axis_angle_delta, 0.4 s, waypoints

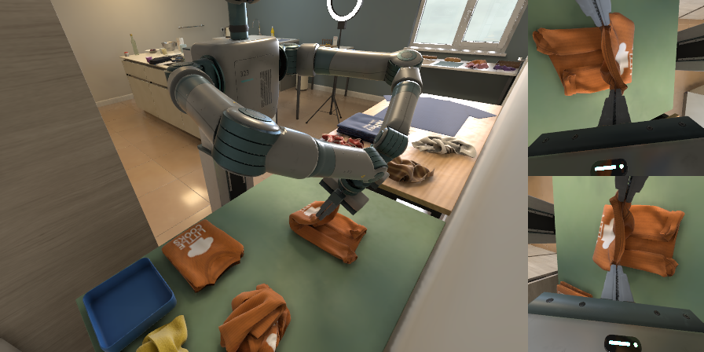R 492 -85 136, -41 0 -91, 91 0 -41, 2. L 488 65 136, -41 0 -91, -91 0 41, 2. Base. Camera 774 -616 699, -59 57 -57, 72 70 -4

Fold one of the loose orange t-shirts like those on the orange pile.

right position: 4.9 0.0 -2.6; rotation: 0.03 -1.00 0.00 2.7; gripper: 0.0
left position: 4.8 0.0 -2.7; rotation: -0.02 -1.00 0.00 2.6; gripper: 0.1
base: 0.0 0.0 0.0
